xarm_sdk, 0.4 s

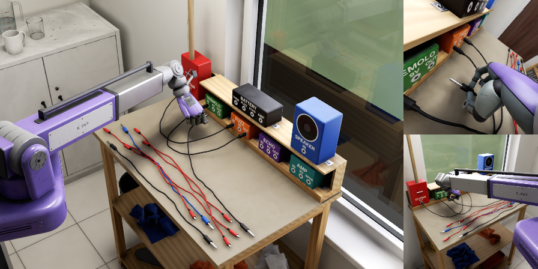R 661 360 885, 10 12 -99, 35 -93 -7, 0, tips 18 36 105, 22 57 104, 7 32 70, -8 29 64, -17 31 56. Base. Camera 227 -1182 2053, 22 76 -61, 96 -28 0
arm.set_servo_cartesian([661.5, 360.2, 885.2, -175.7, -7.8, 20.1])
arm.set_gripper_position(0)
arm.move_thumb(18.2, 36.2, 104.9)
arm.move_index(22.1, 56.9, 103.6)
arm.move_middle(7.3, 32.1, 69.7)
arm.move_ring(-8.1, 28.7, 63.8)
arm.move_little(-17.2, 31.0, 56.2)
base.move(0.0, 0.0, 0.0)

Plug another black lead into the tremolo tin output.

arm.set_servo_cartesian([670.1, 362.6, 880.5, -175.7, -7.7, 18.6])
arm.set_gripper_position(3)
arm.move_thumb(19.5, 48.2, 95.0)
arm.move_index(21.1, 46.1, 96.7)
arm.move_middle(7.4, 32.1, 69.9)
arm.move_ring(-7.7, 29.0, 62.1)
arm.move_little(-16.1, 31.0, 56.2)
base.move(0.1, 0.0, 0.0)
